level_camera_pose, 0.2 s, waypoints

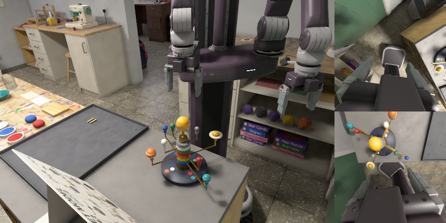R 37 339 705, 0 100 -1, -89 0 45, 94. L 409 403 657, 0 100 0, -99 0 -14, 94. Base. Camera 621, -3 51 86, 100 6 0
R509585426500600499411500545094 L602601414500600500401500486094 B500500500

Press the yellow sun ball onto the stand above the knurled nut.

R510585435501600500411500545094
